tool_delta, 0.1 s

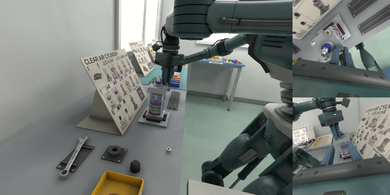R 127 176 856, -32 1 -95, -95 0 32, 40. L 100 196 693, -1 100 -1, 88 1 48, 12. Base. Camera 1143, 3 37 93, 100 -7 0

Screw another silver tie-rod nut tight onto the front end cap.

R500500500 L500500500500500521488 B500500500
